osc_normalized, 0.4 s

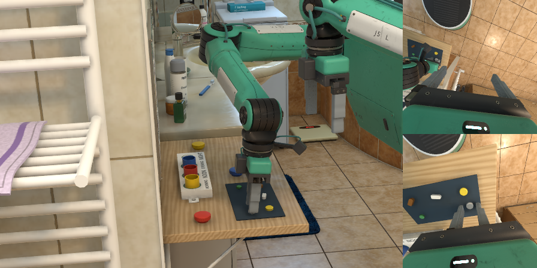R 501 144 26, 11 -2 -99, 15 99 -1, 30. L 419 342 280, 0 0 -100, 0 100 0, 110. Camera 893 1429 661, -20 -92 -33, -97 23 -5

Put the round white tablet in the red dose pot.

[-0.002, -0.003, -0.048, 0.008, -0.009, 0.000, 0.54, 0.000, 0.000, 0.000, 0.000, 0.000, 0.000, -1.00]
